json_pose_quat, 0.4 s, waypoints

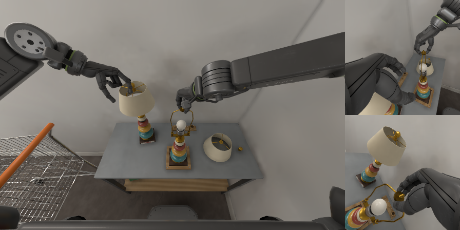R 451 -40 490, 3 2 -100, 87 49 4, 17, tips 12 24 104, 19 54 105, 5 53 105, -8 36 47, -18 35 43. L 429 166 575, -32 -36 -88, -75 67 -1, 47, tips 12 -9 105, 20 -69 105, 5 -69 105, -8 -34 55, -18 -32 50. Base. Head 0 48. Camera 132 1 807, 67 0 -74, 0 -100 0
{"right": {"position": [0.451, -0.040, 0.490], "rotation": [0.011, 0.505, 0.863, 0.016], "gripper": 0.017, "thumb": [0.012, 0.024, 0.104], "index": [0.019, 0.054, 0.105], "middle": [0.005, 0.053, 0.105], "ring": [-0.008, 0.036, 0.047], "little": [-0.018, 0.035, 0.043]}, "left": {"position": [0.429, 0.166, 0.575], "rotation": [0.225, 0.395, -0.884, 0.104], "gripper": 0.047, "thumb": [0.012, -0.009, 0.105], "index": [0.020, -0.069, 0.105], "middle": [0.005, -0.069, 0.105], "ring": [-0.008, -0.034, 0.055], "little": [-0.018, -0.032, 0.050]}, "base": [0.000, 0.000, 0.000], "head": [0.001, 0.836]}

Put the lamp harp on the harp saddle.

{"right": {"position": [0.453, -0.040, 0.478], "gripper": 0.003, "thumb": [0.014, 0.038, 0.099], "index": [0.018, 0.045, 0.102], "middle": [0.005, 0.047, 0.103], "ring": [-0.008, 0.035, 0.047], "little": [-0.018, 0.034, 0.044]}, "left": {"position": [0.430, 0.167, 0.574], "rotation": [0.223, 0.395, -0.886, 0.102], "index": [0.020, -0.068, 0.105], "middle": [0.005, -0.068, 0.105]}, "base": [0.000, 0.001, 0.000]}
